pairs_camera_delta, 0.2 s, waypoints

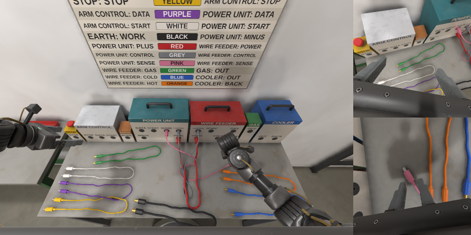R 295 221 796, 39 55 74, 7 78 -62, 27. L -416 70 590, 28 12 95, 88 37 -30, 110. Base. Head 0 51. Camera 820, 0 -62 -78

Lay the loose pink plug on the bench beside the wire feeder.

R: position x=+10 y=+0 z=+8 rotation rx=+0.5 ry=-6.2 rz=-7.8 | L: position x=-1 y=+0 z=+0 | head pan=+0.0 tilt=-0.1
